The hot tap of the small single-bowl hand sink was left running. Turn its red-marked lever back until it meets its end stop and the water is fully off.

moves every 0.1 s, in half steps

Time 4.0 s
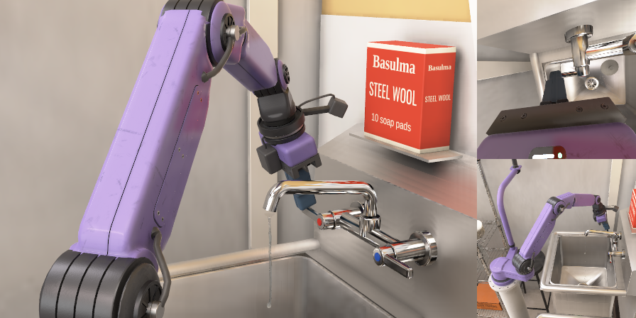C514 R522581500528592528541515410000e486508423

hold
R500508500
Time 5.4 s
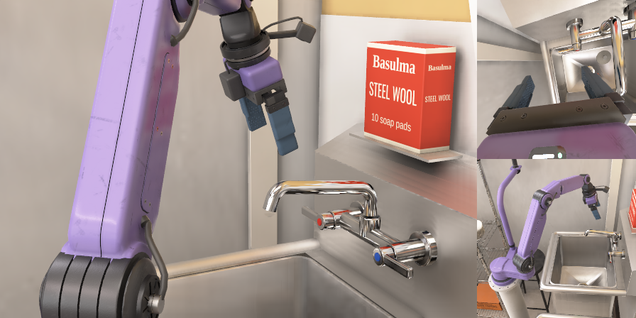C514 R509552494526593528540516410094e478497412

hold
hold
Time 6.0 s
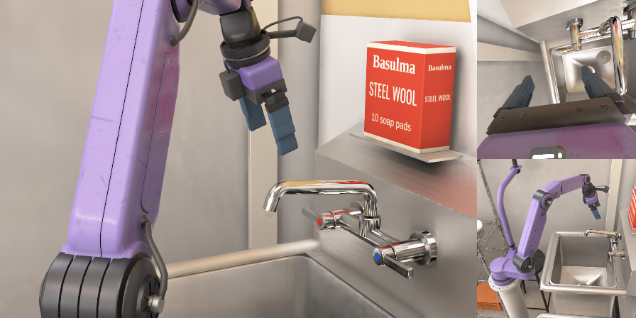C514 R509552494526593528541516410094e478497413

hold
hold
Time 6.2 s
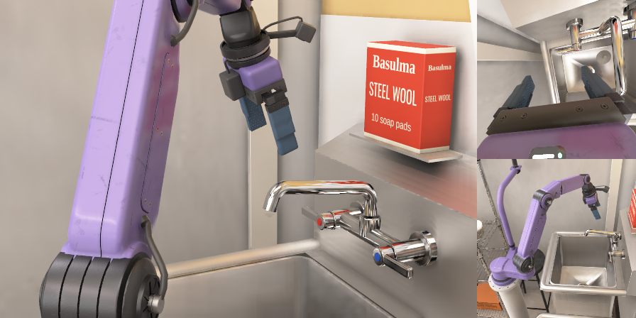C514 R509552494526593528541516410094e478497413

hold
hold
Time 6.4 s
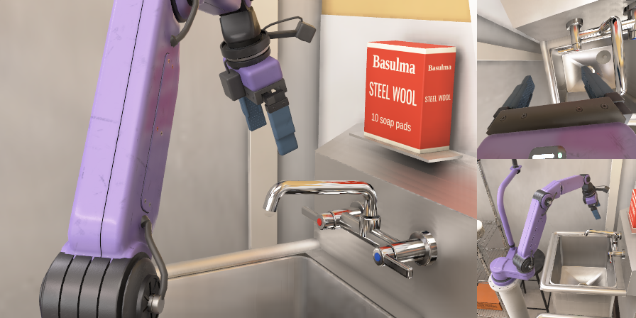C514 R509552494526593528541516410094e478497413

hold
hold
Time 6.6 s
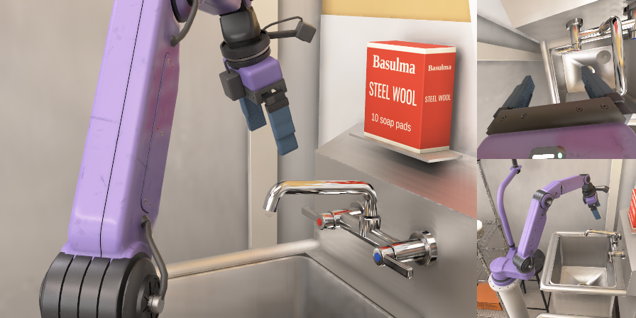C514 R509552494526593528541516410094e478497413

hold
hold
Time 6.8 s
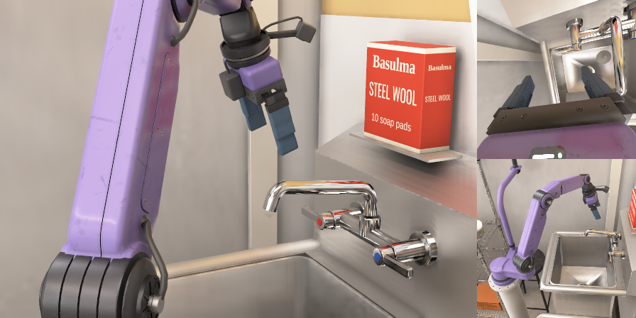C514 R509552494526593528541516410094e478497413

done
